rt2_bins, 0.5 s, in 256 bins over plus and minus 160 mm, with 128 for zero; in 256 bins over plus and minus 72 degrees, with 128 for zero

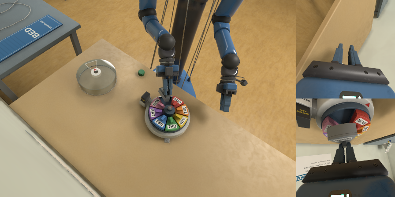R 506 46 944, 70 34 -63, -44 90 0, 11. L 456 325 890, 77 22 -60, 57 19 80, 21. Base. Camera 1006 78 1677, -51 -12 -85, -34 94 7

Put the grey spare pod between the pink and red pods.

0 133 136 101 128 128 131 255 128 128 128 128 128 128 199 128 128 128
